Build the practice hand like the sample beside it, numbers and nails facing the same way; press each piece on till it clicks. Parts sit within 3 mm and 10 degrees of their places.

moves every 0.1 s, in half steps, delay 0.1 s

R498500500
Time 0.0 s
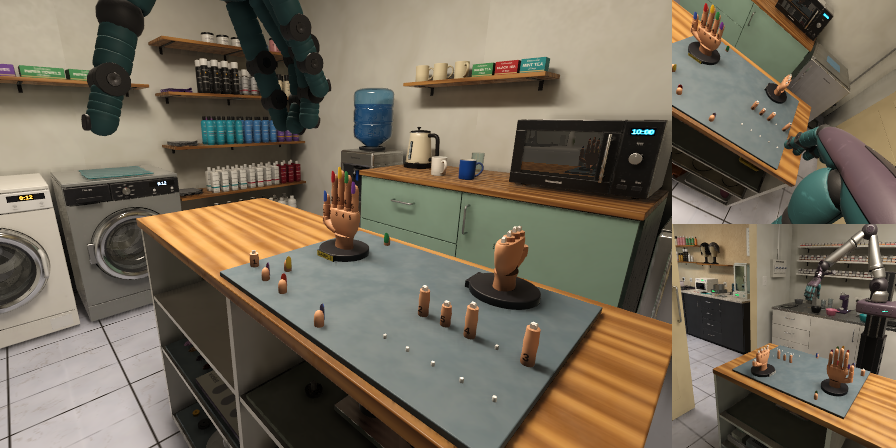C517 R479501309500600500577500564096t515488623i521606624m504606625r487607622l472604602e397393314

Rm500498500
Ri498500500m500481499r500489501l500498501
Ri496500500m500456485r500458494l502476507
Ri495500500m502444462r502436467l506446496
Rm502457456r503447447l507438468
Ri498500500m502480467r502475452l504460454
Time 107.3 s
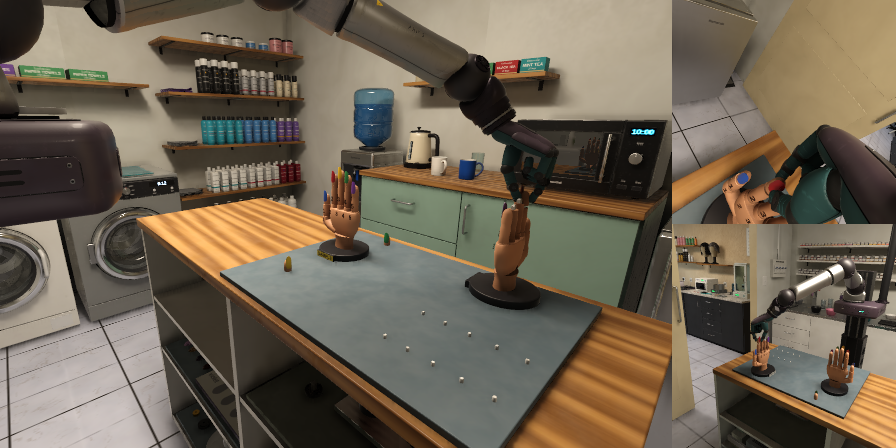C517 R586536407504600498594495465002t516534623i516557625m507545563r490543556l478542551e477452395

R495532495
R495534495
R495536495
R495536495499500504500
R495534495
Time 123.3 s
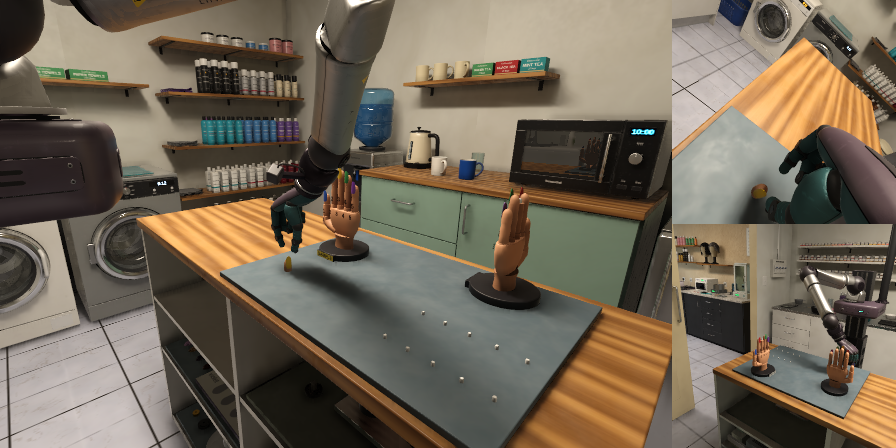C517 R474567428500600500430500571016t515525624i515569625m506543574r490540566l478540559e505463342

R498540498
R498536498
R500526498
R498514498
hold
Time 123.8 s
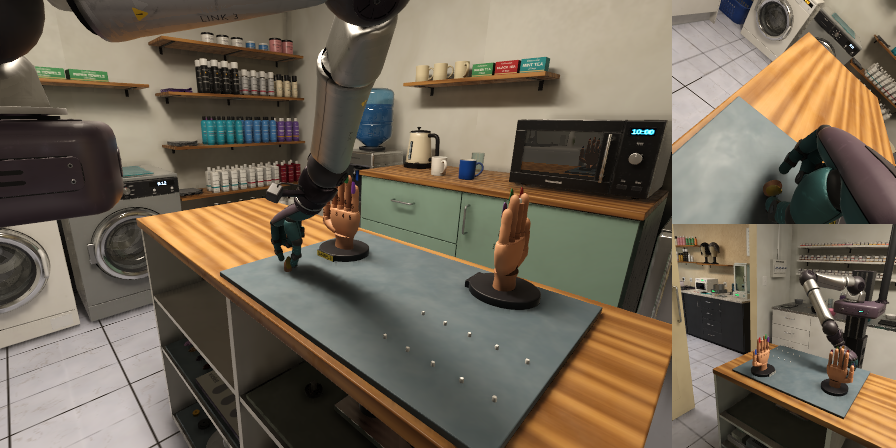C517 R473575428500600500430500571016t515525624i515569625m506543574r490540566l478540559e506468343

hold
R500500498
hold
Rt500505500i500495500
R498502498
R498504498i500495500
Rt499504500i500494500
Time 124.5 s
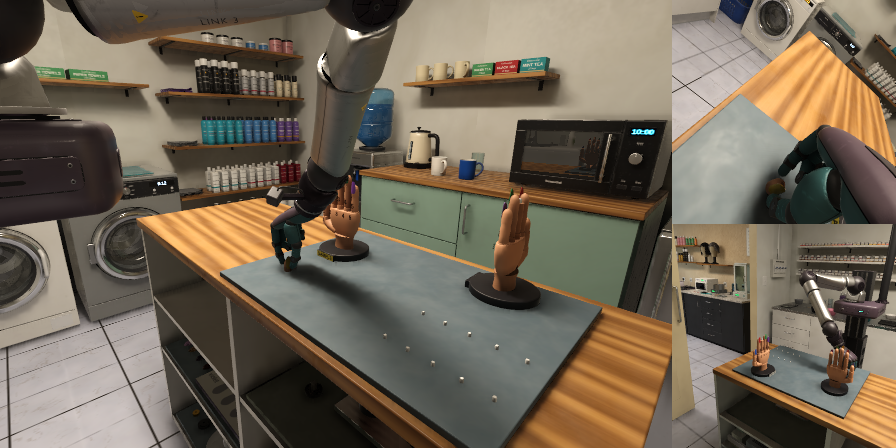C517 R473576428500600500430500571010t515529624i515565626m506543574r490540566l478540559e506469343

Rt500504500
Ri501494500
R500496498t500504500i501494500
R500488498t500502499i500496499
R502474498t501510497i501490496m500500498r500500498l501500499
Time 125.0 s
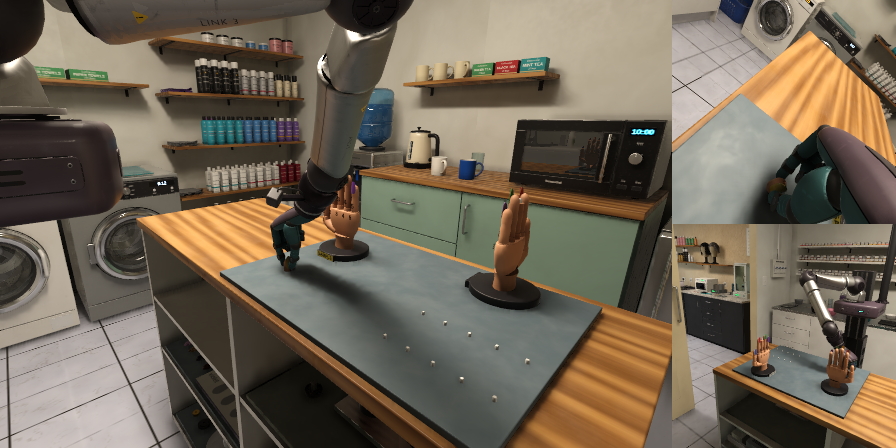C517 R473576428500600500430500571004t515532625i516560626m506543574r490540566l478540559e506469343

R507452497500506500500t502517494i503484493m500500497r500500497l501500497
R521432494500518500500t502519493i503483493
R548422487500540500500m500500497r500500497
R578420481500560500500m500500497r500500497l501500498
R597428476500574500500t502518494m500500497l501501498
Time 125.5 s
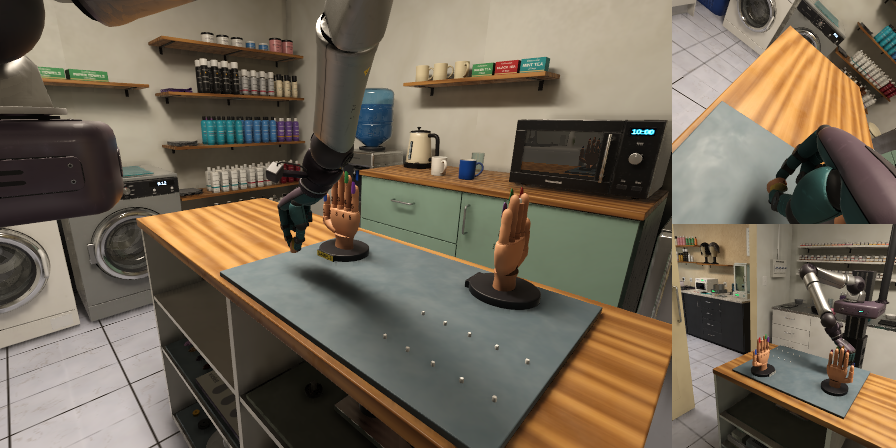C517 R481562426500600500446500584002t515534624i516558625m506544570r490540562l479540556e504454337

R603436475500580500500m500500497r500500497l500501498
R605444474500582500500m500500497l500500498
R607448474500582500500m500500497r500501497l500500498
R607452474500584500500
R607452476500584498500m500500497r500501498l500501498
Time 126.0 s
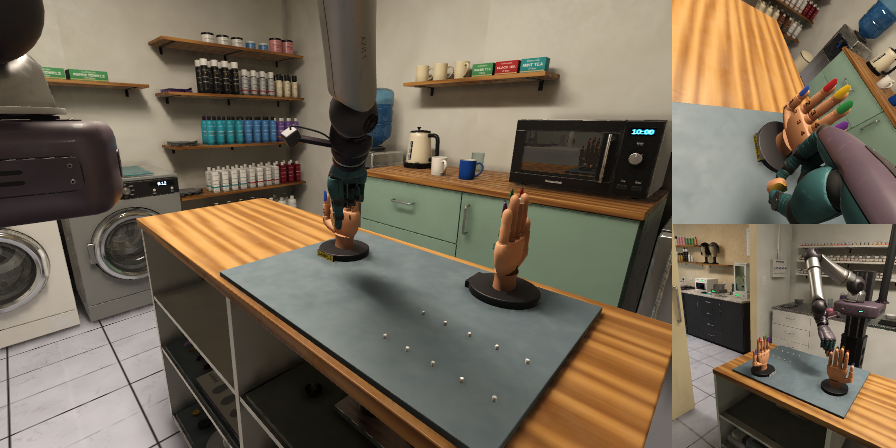C517 R506549421499600500508501600002t515534624i516558625m506544566r490541558l479540553e495433334

R607454476500584498500
R607454476500584498500
R607456474500584498500m500501498r499501499l500501499
R609456474500584498500
R609456474498584498500
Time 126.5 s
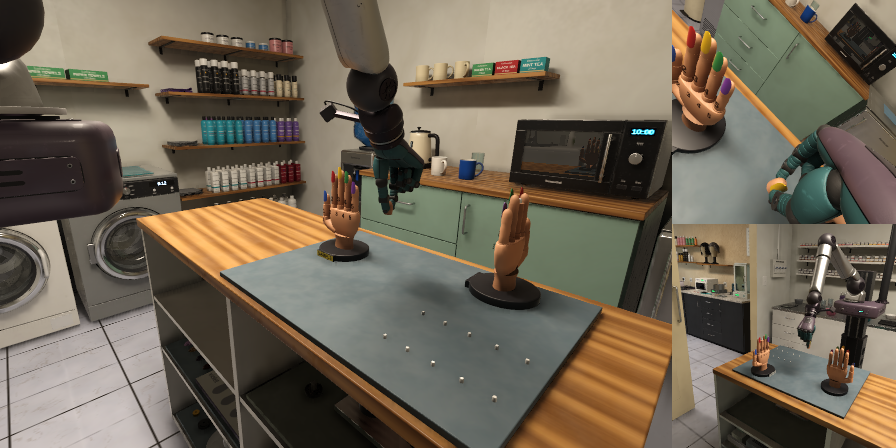C517 R530539415499600500568501573003t515534624i516558625m506545563r490542556l478542551e480416353

R609456476498584498500r500502499
R609456476498584498500
R609458476498584498500
R609458476497584496500
R608458478497584496500
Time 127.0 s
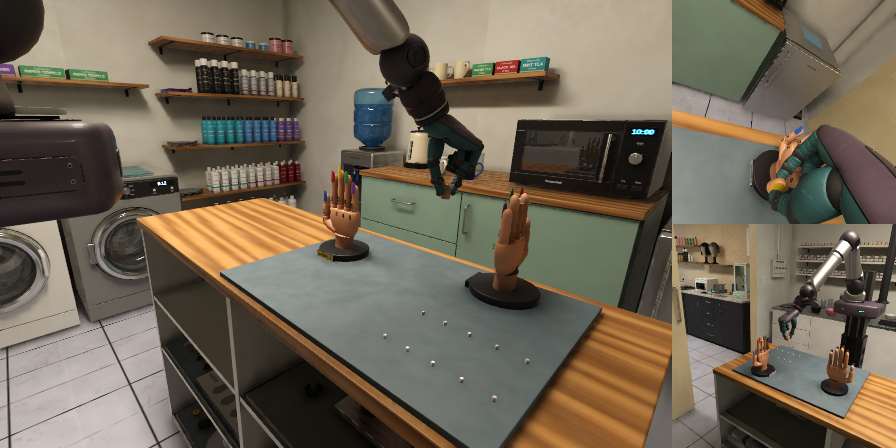C517 R553531410498600501598501522003t515534624i516558625m506545563r490543556l478542551e467418378

R608460478497584496500
R606464478498584498500
R594474478498574498500
R576484482498562500500
R544500486498538500500
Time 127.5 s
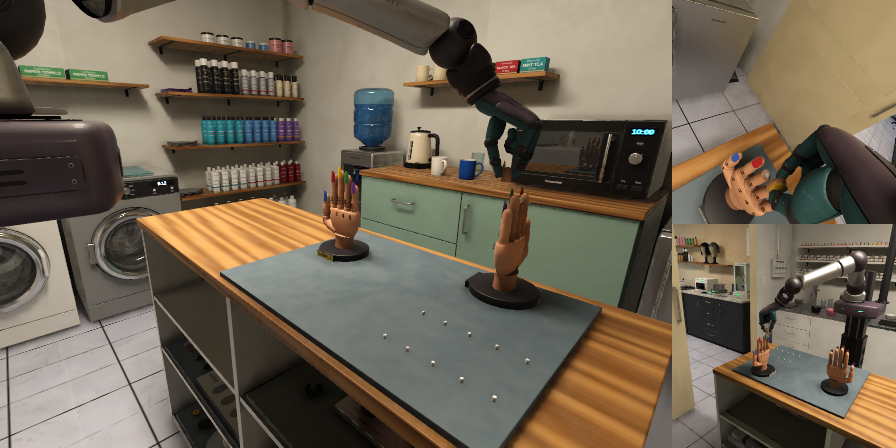C517 R579523405500600500590500456003t515534624i516558625m506545563r490543556l478542551e468446400

R519514490
R503514495
R498508498
hold
hold
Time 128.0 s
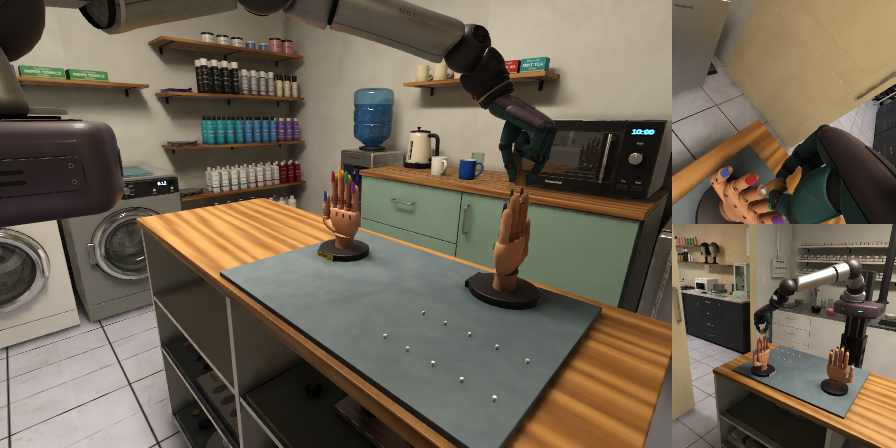C517 R581525404500600500586500450003t515534624i516558625m506545563r490543556l478542551e471451399

hold
R501516494499508496500
R500532490497516493500
R501536492
R499526494499508496500
R499516496
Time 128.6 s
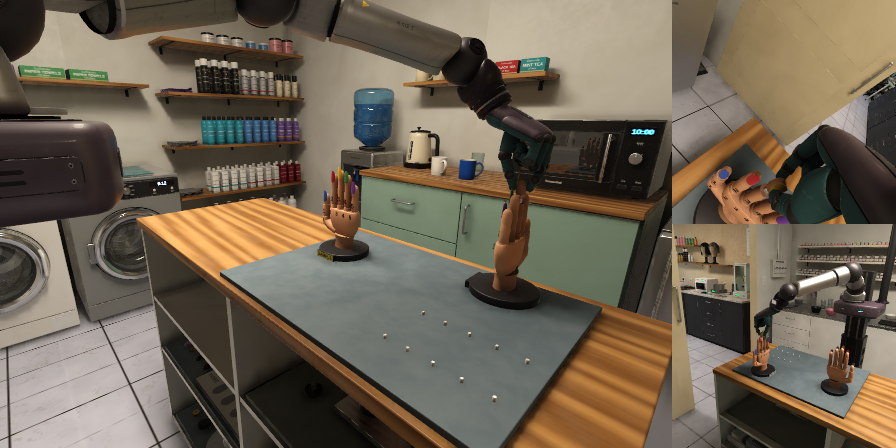C517 R582529403503600498583497444003t515534624i516558625m506545563r490543556l478542551e471456401

R499512496
R499514494
R499514494
R499514494
hold
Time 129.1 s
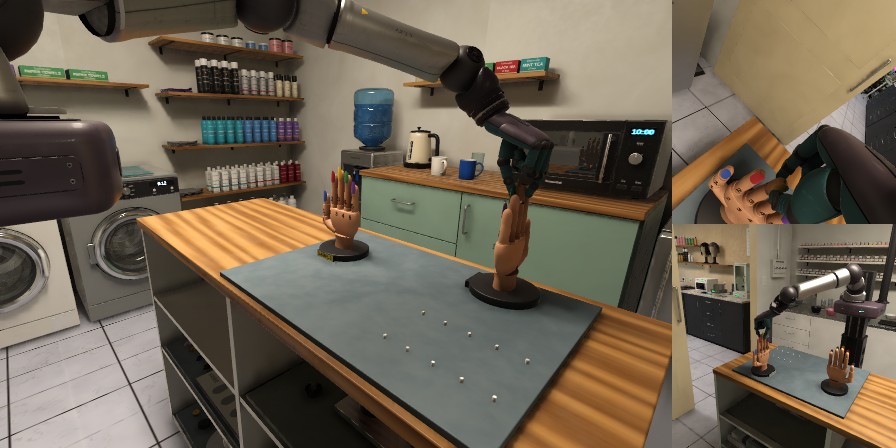C517 R581531403504600499582496443003t515534624i516558625m506545563r490543556l478542551e471457401

hold
R499514494t505527489i505475489
R499518494t505533484i506469484
R499524494t505534484
R499530494
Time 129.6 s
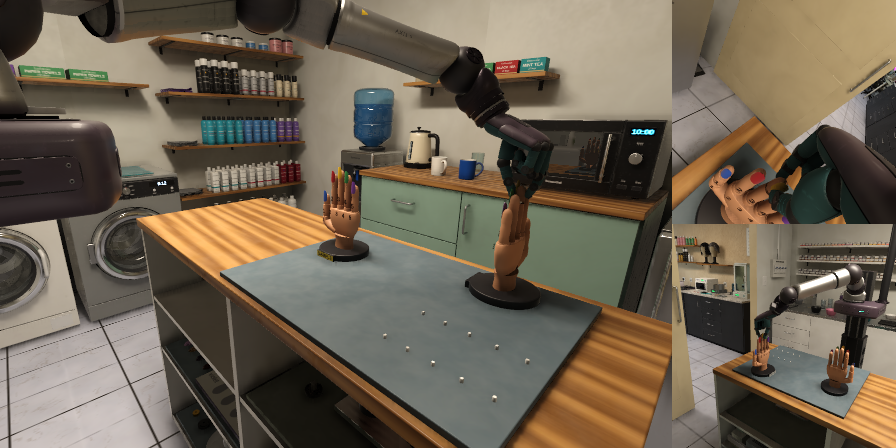C517 R582532403504600499582496443002t515534624i516558625m506545563r490543556l478542551e471457401

R499534492i506469483
R499534492
R499536492
R499538492
hold
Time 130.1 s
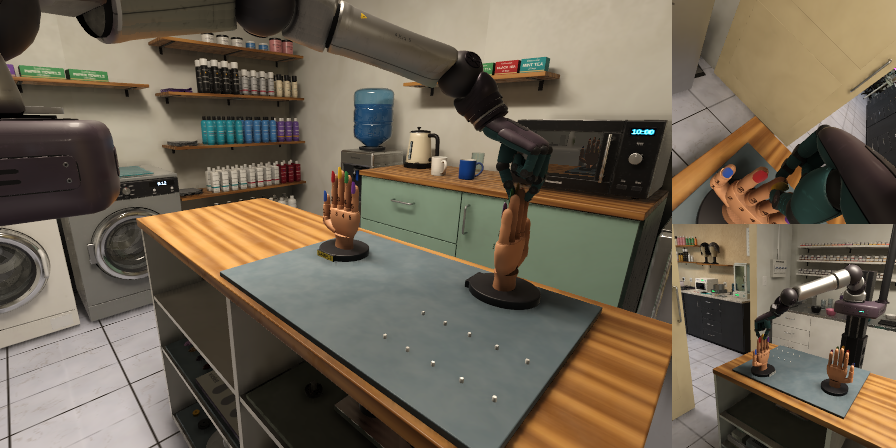C517 R582533403505600499582495443002t515534624i516558625m506545563r490543556l478542551e472459401

R499536492
R499524492
R499512494
R499510494
R499510494
hold
